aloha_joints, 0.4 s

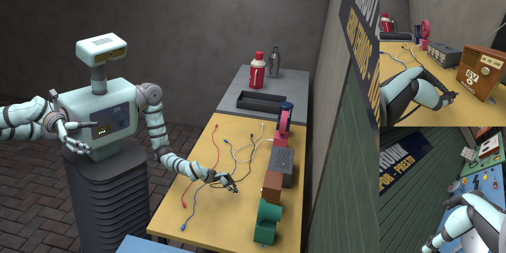R joints 20 109 18 129 -121 52 -40, 455 -254 530, 63 77 -12, 72 -63 -27, 81, tips 13 -10 103, 18 89 104, 3 90 105. L joints 20 0 -3 96 -23 -100 158, 534 319 69, 76 22 -62, 28 -96 1, 2, tips 13 -27 104, 13 -47 105, 6 -38 53. Torso joints 284. Base. Camera 1264 -604 1033, -65 58 -49, 67 75 1
[0.354, -0.005, -0.045, 1.668, -0.401, -1.745, 2.755, 0.03, 0.013, -0.027, 0.104, 0.013, -0.047, 0.105, 0.006, -0.038, 0.053, 0.343, 1.895, 0.321, 2.252, -2.120, 0.901, -0.699, 1.00, 0.013, -0.010, 0.103, 0.018, 0.089, 0.104, 0.003, 0.090, 0.105, 0.284, 0.000, 0.000, 0.000]

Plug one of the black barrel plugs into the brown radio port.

[0.594, -0.045, 0.177, 1.258, -0.556, -1.782, 3.010, 0.00, 0.016, -0.047, 0.097, 0.017, -0.028, 0.097, 0.006, -0.038, 0.053, 0.344, 1.889, 0.324, 2.254, -2.123, 0.908, -0.704, 1.00, 0.013, -0.010, 0.103, 0.018, 0.089, 0.104, 0.003, 0.090, 0.105, 0.285, 0.000, 0.000, 0.000]
